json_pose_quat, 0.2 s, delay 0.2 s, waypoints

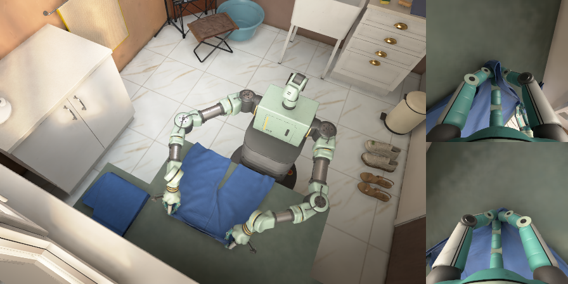R 718 -314 829, 51 9 -85, -76 -40 -50, 2, tips 0 -7 147, 4 8 146, -11 5 147. L 717 18 828, 50 -35 -79, 86 10 50, 0, tips 0 9 148, 6 -6 149, -4 -5 147. Base. Camera 929 46 2183, -44 -23 -87, -47 88 0
{"right": {"position": [0.718, -0.314, 0.829], "rotation": [0.183, -0.813, 0.515, -0.199], "gripper": 0.002, "thumb": [0.000, -0.007, 0.147], "index": [0.004, 0.008, 0.146], "middle": [-0.011, 0.005, 0.147]}, "left": {"position": [0.717, 0.018, 0.828], "rotation": [0.317, 0.670, 0.669, 0.058], "gripper": 0.000, "thumb": [0.000, 0.009, 0.148], "index": [0.006, -0.006, 0.149], "middle": [-0.004, -0.005, 0.147]}, "base": [0.000, 0.000, 0.000]}

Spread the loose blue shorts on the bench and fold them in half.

{"right": {"position": [0.723, -0.317, 0.833], "rotation": [0.185, -0.812, 0.515, -0.203], "gripper": 0.000, "thumb": [0.000, -0.010, 0.146], "index": [0.008, 0.004, 0.145], "middle": [-0.008, 0.005, 0.145]}, "left": {"position": [0.717, 0.018, 0.829], "rotation": [0.313, 0.673, 0.668, 0.053], "gripper": 0.047, "thumb": [0.000, -0.024, 0.125], "index": [-0.032, 0.018, 0.111], "middle": [0.030, 0.018, 0.112]}, "base": [0.001, 0.000, 0.000]}
